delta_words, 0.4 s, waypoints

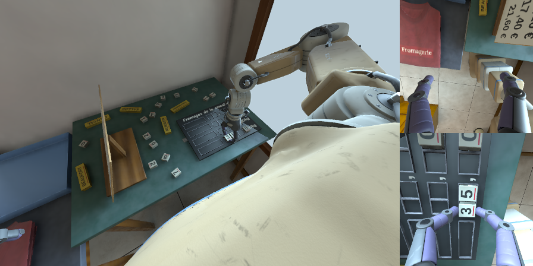R 139 540 373, 1 100 0, 48 -1 -88, 31, tips 0 -22 145, 0 25 146. L -398 305 -55, 0 100 0, 76 0 64, 126, tips 0 75 146, 0 -74 147. Base. Head -40 54. Camera 1431, 0 81 59, 100 0 0

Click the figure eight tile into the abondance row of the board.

R left 22 up 32 near 7 cw 3 open 6t500495500i500502500 L right 1 tipaway 0 B500500500
